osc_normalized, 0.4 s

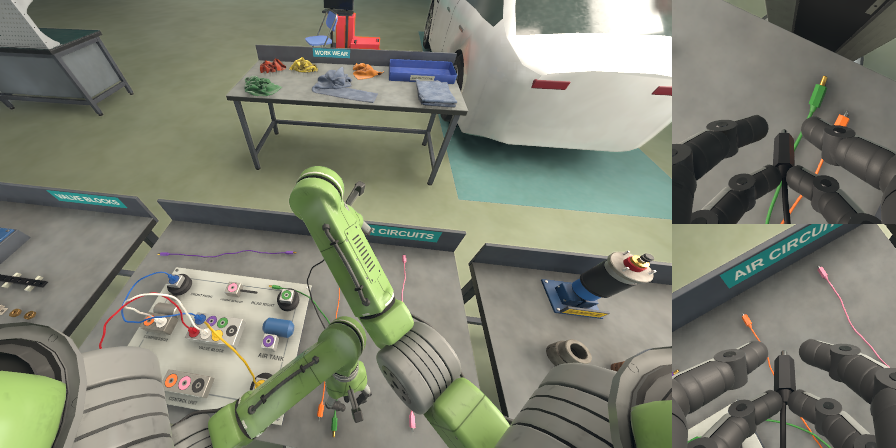R 493 -30 389, 38 -27 -88, -58 -81 -1, 19, tips 19 -17 147, 18 18 147, -18 10 147, -18 -9 147. L 160 -27 150, -27 -7 -96, -29 96 1, 20, tips 18 18 147, 18 -18 147, -18 -9 148, -18 9 148. Base. Camera 112 -4 894, 62 2 -78, 3 -100 0

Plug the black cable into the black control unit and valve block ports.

[-0.008, 0.014, 0.005, -0.003, -0.008, 0.000, 0.70, 0.000, 0.000, 0.000, 0.000, 0.000, 0.000, 0.000, 0.000, 0.000, 0.000, 0.000, 0.000, -0.008, 0.013, 0.002, -0.004, -0.002, 0.000, 0.68, 0.000, 0.000, 0.000, 0.000, 0.000, 0.000, 0.000, 0.000, 0.000, 0.000, 0.000, 0.000, -0.231, 0.251, 0.285]
